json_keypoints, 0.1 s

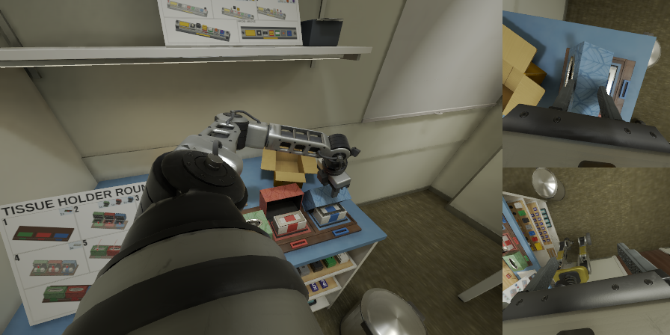R 338 -220 518, 0 0 -100, 0 -100 0, 110. L 486 445 133, 31 16 -94, -4 -98 -18, 44. Base. Head 72 35. Camera 68 83 564, 26 77 -58, 95 -31 0
{"right": {"points": [338.0, -220.5, 638.4, 338.0, -155.5, 518.4, 338.0, -285.5, 518.4]}, "left": {"points": [448.3, 425.4, 245.8, 484.3, 413.4, 127.5, 486.9, 476.3, 139.3]}, "base": [0.0, 0.0, 0.000], "head": [1.251, 0.619]}

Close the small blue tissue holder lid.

{"right": {"points": [338.0, -220.5, 638.4, 338.1, -155.4, 518.4, 338.1, -285.4, 518.4]}, "left": {"points": [447.1, 390.4, 237.1, 484.2, 396.6, 118.7, 486.7, 456.9, 139.9]}}
